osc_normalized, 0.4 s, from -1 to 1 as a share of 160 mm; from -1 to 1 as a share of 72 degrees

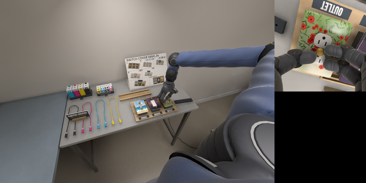R 565 -603 921, 1 0 -100, 0 100 0, 13, tips 0 -19 158, 15 17 160, -15 17 160. Base. Head -32 43. Camera 125 -54 1635, 62 -38 -69, -53 -85 0

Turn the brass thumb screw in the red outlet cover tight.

[-0.011, 0.028, -0.003, -0.004, -0.006, 0.570, 0.83, 0.000, 0.000, 0.000, 0.000, 0.000, 0.000, 0.000, 0.000, 0.000, 0.000, 0.000, 0.000, 0.000, 0.000]
